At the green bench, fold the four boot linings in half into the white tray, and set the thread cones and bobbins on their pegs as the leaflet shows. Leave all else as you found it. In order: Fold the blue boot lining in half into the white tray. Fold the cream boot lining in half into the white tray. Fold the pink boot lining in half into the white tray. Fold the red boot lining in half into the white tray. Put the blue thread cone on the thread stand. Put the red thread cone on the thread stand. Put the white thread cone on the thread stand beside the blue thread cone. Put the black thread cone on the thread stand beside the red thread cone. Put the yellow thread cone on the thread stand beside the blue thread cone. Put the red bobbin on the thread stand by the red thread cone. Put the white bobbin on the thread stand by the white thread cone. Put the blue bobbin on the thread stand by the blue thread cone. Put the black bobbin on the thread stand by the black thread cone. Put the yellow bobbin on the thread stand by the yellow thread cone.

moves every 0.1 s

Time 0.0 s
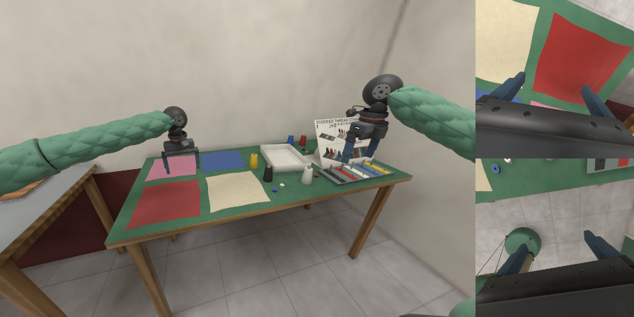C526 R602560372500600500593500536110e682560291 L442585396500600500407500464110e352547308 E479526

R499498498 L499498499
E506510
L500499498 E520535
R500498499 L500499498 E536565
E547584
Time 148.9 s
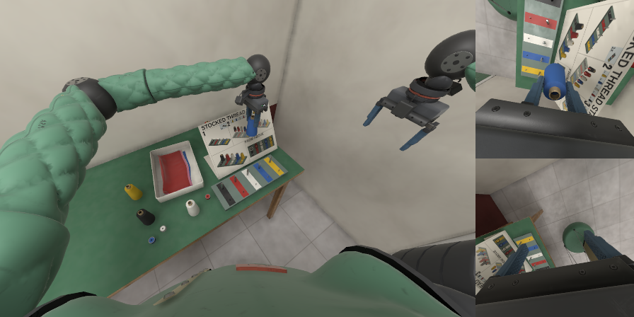C550 R611582342500600500543500410110e692547246 L514607390500600500445500584041e395558352 E492550

L526537480e525521505
L522538483e522524503
L517542486e521526502
L510540491
L505535495
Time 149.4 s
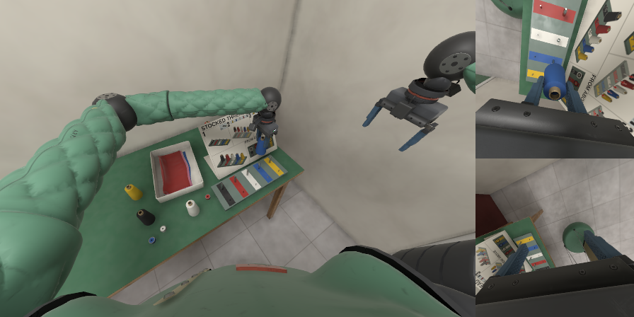C550 R611583342500600500543500410110e692547247 L527632381500600500445500584041e403570353 E492550

L501530497
L499524498
L499518499
L500512499
L499506499
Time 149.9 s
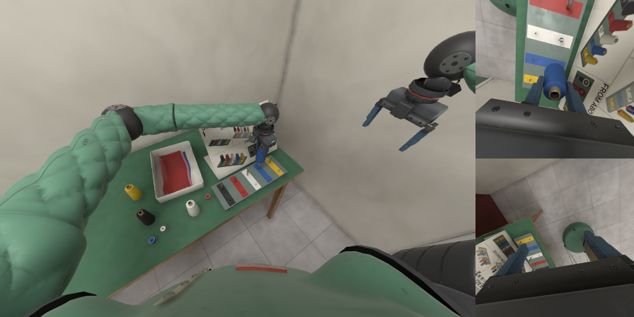C550 R611583342500600500543500410110e692547246 L528645381500600500445500584041e405578351 E492550

L499500499
hold
hold
L499502498
L499507499
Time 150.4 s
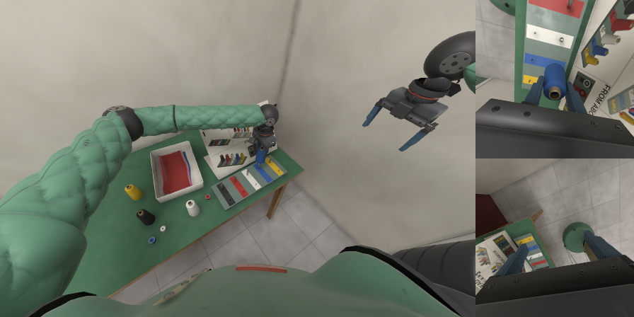C550 R611583342500600500543500410110e692547247 L527647381500600500445500584041e405579351 E492550

L499511499
L499513499e506506500
L499514498
L500513499
L500514499
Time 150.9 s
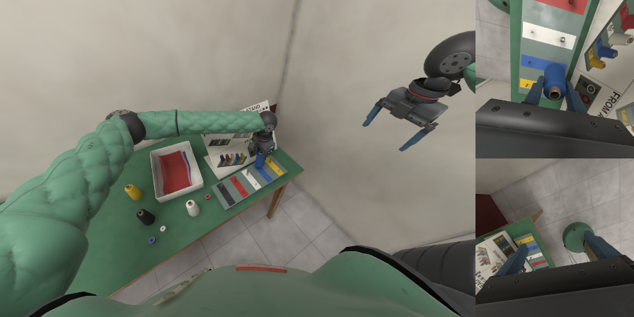C550 R611583342500600500543500410110e692547247 L527654381500600500445500584041e405582351 E492550

L499514499
L499514499
L499512499
L499511498
L499509498
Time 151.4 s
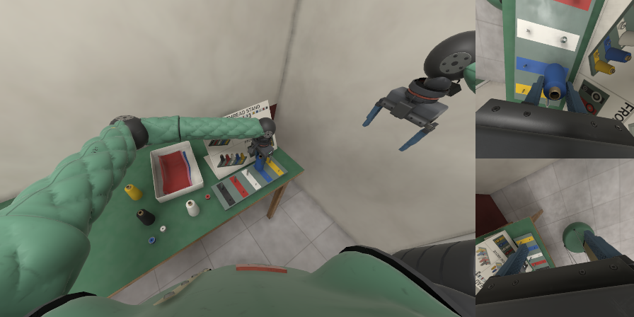C550 R611583342500600500543500410110e692547247 L527662381500600500445500584041e406586349 E492550

L500507499
L500504499
L499501499
hold
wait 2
L499498499500500500524
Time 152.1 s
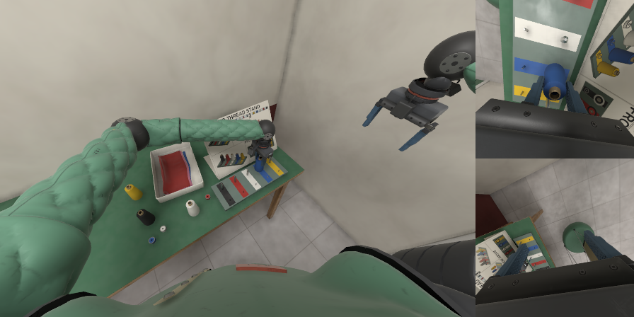C550 R611583342500600500543500410110e692547247 L527664381500600500445500584041e406588349 E492550

hold
hold
hold
hold
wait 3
L499492499
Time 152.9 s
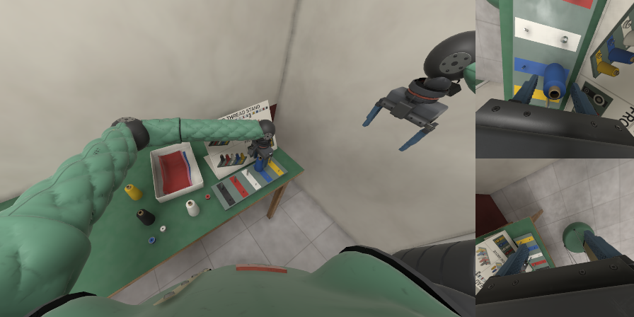C550 R611583342500600500543500410110e692547247 L527664381500600500445500584065e406588349 E492550

L499483499
L499474499e503486505
L499467499
L498457500
L495452503
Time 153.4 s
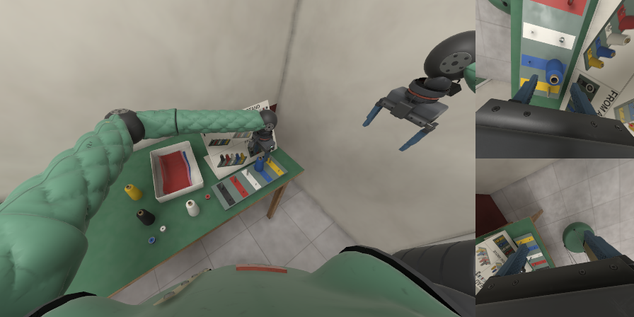C550 R611583342500600500543500410110e692547246 L527650381500600500445500584065e405580351 E492550

L490452509
L485452515e492475503
L481455518e490474502
L479457519e493476502
L478458521e492477501
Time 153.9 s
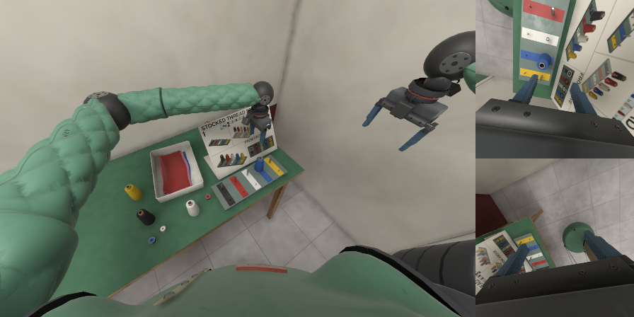C550 R611583342500600500543500410110e692547247 L520628388500600500445500584065e398566352 E492550

L477459522
L476461524
L473465526
L470470528
L469475530
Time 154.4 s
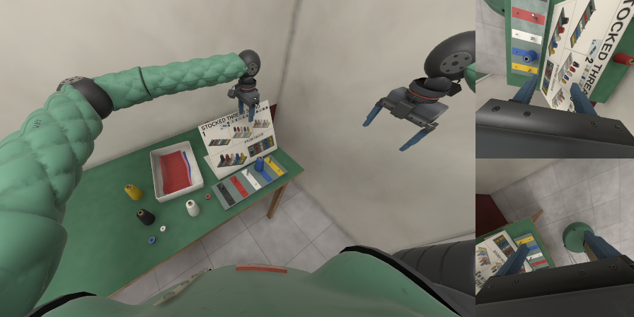C550 R611583342500600500543500410110e692547246 L506607404500600500445500584065e391556350 E492550

L466481532
L464486534e494493498
L464492535e495494498
L463495535e496497498
L464499535
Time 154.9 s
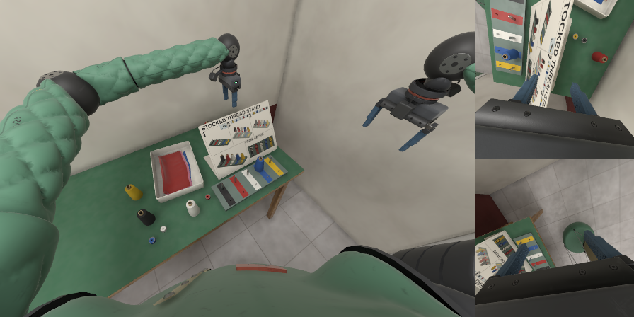C550 R611583342500600500543500410110e692547246 L490601420500600499445500584065e384552348 E492550

L464501535
L465506533
L464510533e505504502
L466518532e508507503
L468523529e510511504
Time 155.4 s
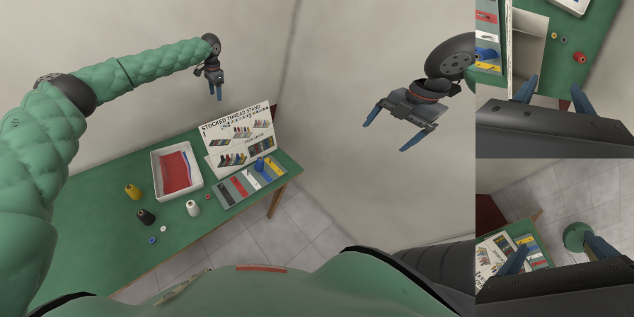C550 R611583341500600500543500410110e692547246 L469606441500600499445501584065e383553347 E492550

L471529527
L474534524
L477538521
L480540518
L482542516e520522504
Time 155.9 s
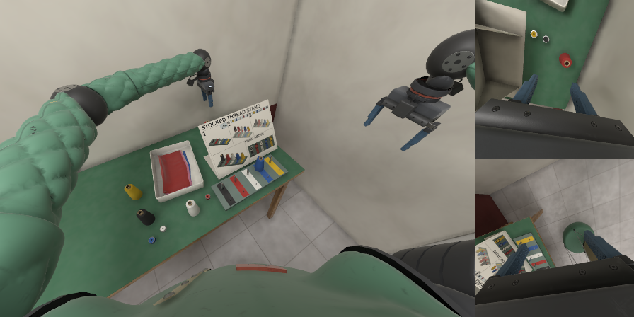C550 R612582341500600500543500410110e692547246 L456625454500600499445501584065e386562348 E492550

L483543516e523521505
L484546513e524523505
L488547510e525527503
L493543505e525525504
L496540502e524522503
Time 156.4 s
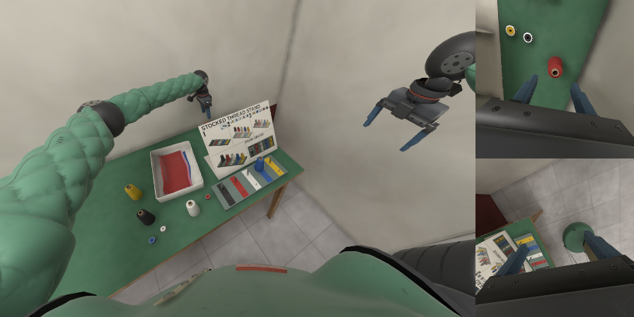C550 R612583341500600500543500410110e692547245 L449650461500600499445501584065e393574348 E492550

L498534499
L500530498
L499525498
L499519499
L499515498
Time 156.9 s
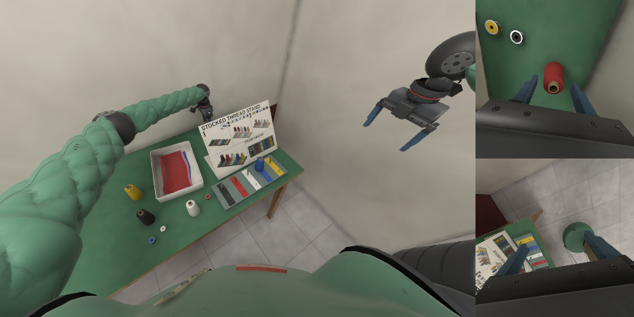C550 R611583341500600500543500410110e692547245 L449666462500600500445500584065e398582348 E492550

L500510499
hold
L500500498
hold
hold
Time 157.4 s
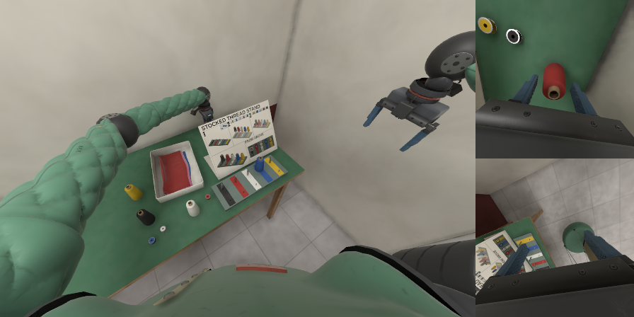C550 R611583341500600500543500410110e692547245 L449669462500600500445500584065e399584348 E492550

L499498499500500500494
hold
L500498498501500500494
L499498498501500500494
L499498498500500500494
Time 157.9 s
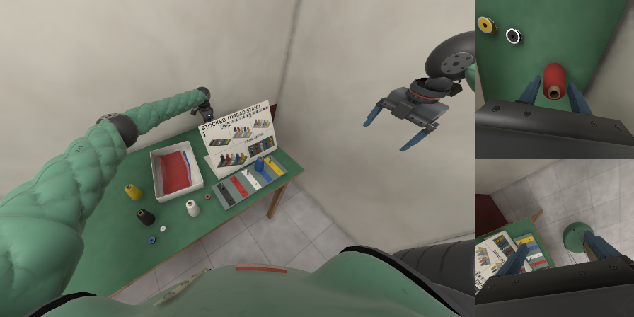C550 R611583341500600500543500410110e692547246 L449669462500600500445500584053e399584348 E492550

L499498499500500500494
L499498499500500500494
L499498498500500500494
L500499498500500500494
hold
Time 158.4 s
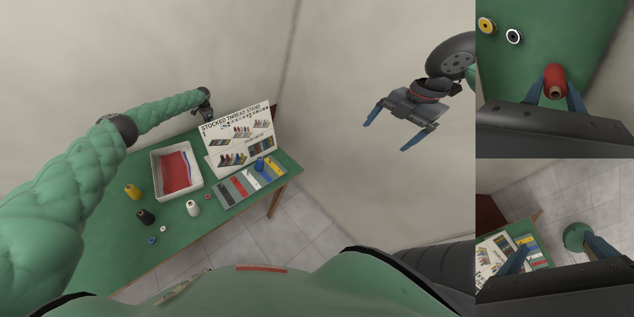C550 R611583341500600500543500410110e692547246 L449669462499600500445500584042e399584348 E492550

hold
L499499499500500499494
hold
hold
hold
L499492498
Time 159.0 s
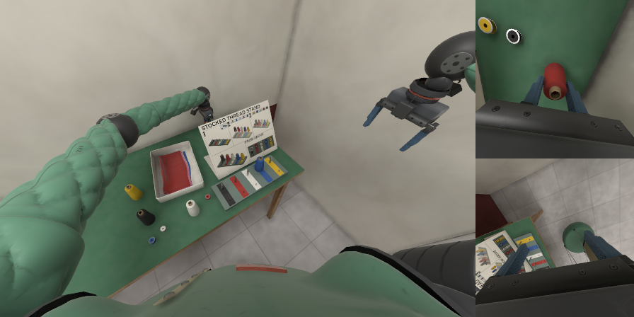C550 R611583341500600500543500410110e692547246 L449669462500600500445500584042e399584348 E492550

L499484498
L499473499e505488505
L500465498e503483505
L500456497e501481505
L501451494e498482503
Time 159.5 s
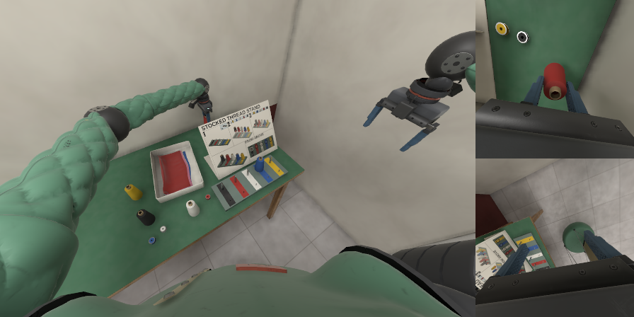C551 R611583341500600500543500410110e692547245 L449657461500600500445500584042e394576348 E492550

L503449491e496479503
L504450488
L505451485
L506451483
L506451481e494480500
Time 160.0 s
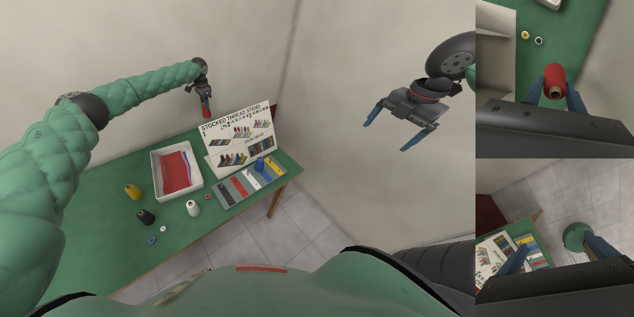C550 R612583341500600500543500410110e692547245 L452629455500600500445500584042e384564346 E492550

L507453481e496478501
L507452480
L509453478
L510454475
L511460471
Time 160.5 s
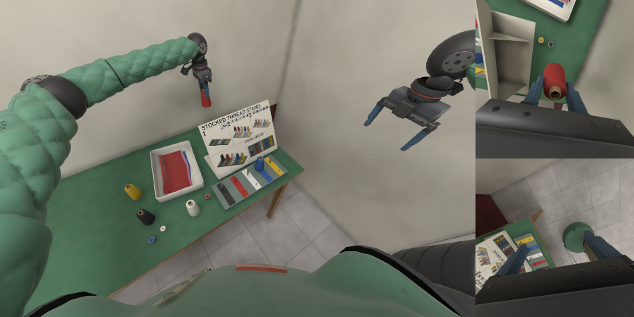C550 R612582341500600500543500410110e692547246 L457604444500600500445500584042e377552344 E492550

L514464466e495484498
L515469463
L517475459
L519482456
L520488455
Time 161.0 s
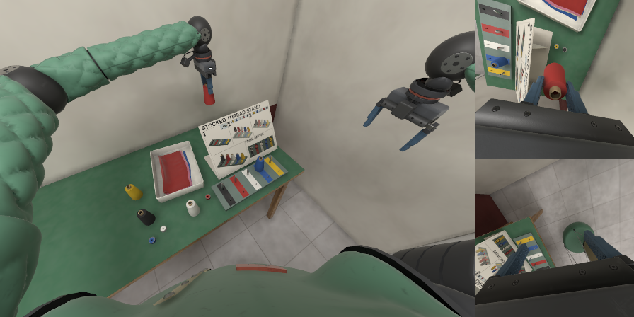C550 R612583342500600500543500410110e692547246 L466590425500600501445499584042e370546341 E492550

L521493454e498500499
L520498454e500500500
L520502453e500503500
L520507453
L520509455
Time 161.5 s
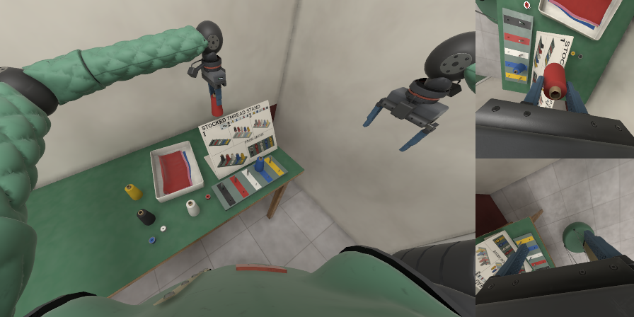C550 R612583342500600500543500410110e692547246 L476589402500600501445499584042e366547339 E492550

L519514456
L519519457
L518524459e505513503
L516528462
L514532465
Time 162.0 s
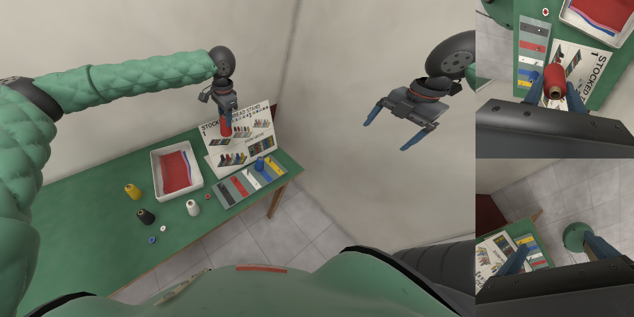C550 R612582342500600500543500410110e692547246 L487601379500600500445500584042e367552339 E492550

L513536467
L511538470
L511539472
L510541475
L508543480e509525501
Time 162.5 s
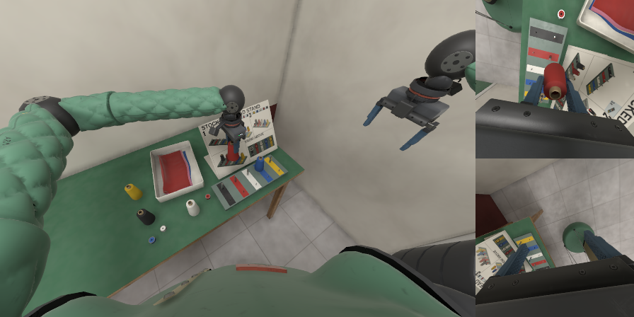C550 R611582342500600500543500410110e692547247 L494622363500600500445500584042e370566340 E492550

L505540487e508522500
L502536492e506521499
L500532496
L499524499
L499518499
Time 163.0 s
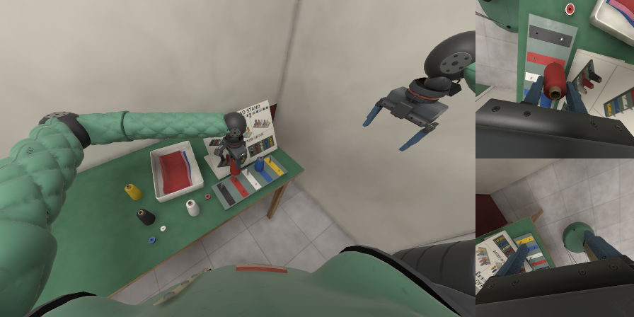C550 R611583342500600500543500410110e692547247 L495642360500600500445500584042e371576338 E492550

L499512498
L499505499
L499501499
hold
hold
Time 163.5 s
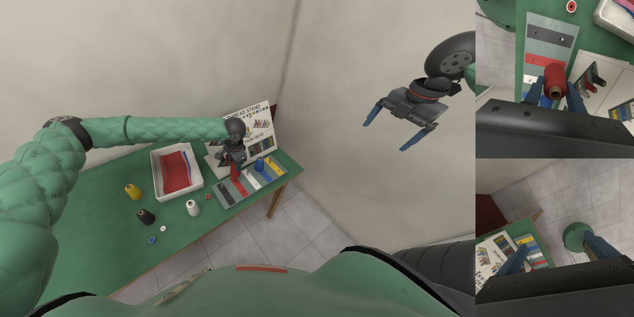C550 R611583342500600500543500410110e692547247 L495646360500600500445500584042e371579338 E492550

L499503499
L499507499
L499511499
L499513499
L499514499
